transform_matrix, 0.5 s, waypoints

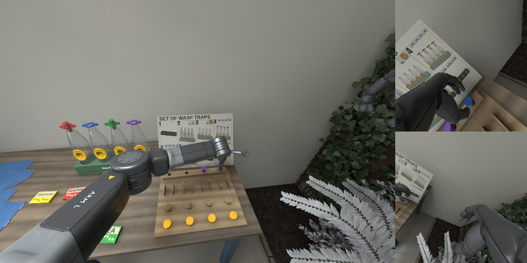R 378 -441 481, 0 0 -100, 100 -8 0, 52, tips 15 13 124, 24 80 125, 7 80 125, -10 40 66, -21 39 59. L 569 -122 88, 0 0 -100, -98 21 0, 39, tips 15 -20 124, 24 -74 126, 6 -74 126, -10 -40 66, -22 -39 59. Base. Head 0 36. Camera 83 -4 645, 81 0 -59, 0 -100 0
right matrix: 0.085 0.996 -0.001 0.378 0.996 -0.085 0.001 -0.441 0.001 -0.001 -1.000 0.481; gripper: 0.052; thumb: 0.015 0.013 0.124; index: 0.024 0.080 0.125; middle: 0.007 0.080 0.125; ring: -0.010 0.040 0.066; little: -0.021 0.039 0.059
left matrix: -0.213 -0.977 -0.004 0.569 -0.977 0.213 0.004 -0.122 -0.003 0.004 -1.000 0.088; gripper: 0.039; thumb: 0.015 -0.020 0.124; index: 0.024 -0.074 0.126; middle: 0.006 -0.074 0.126; ring: -0.010 -0.040 0.066; little: -0.022 -0.039 0.059
base: 0.000 0.000 0.000
head: 0.002 0.627

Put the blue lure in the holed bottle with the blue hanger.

left matrix: -0.220 -0.976 -0.003 0.567 -0.976 0.220 0.004 -0.123 -0.003 0.004 -1.000 0.056; index: 0.023 -0.074 0.125; little: -0.021 -0.039 0.059
head: 0.004 0.629
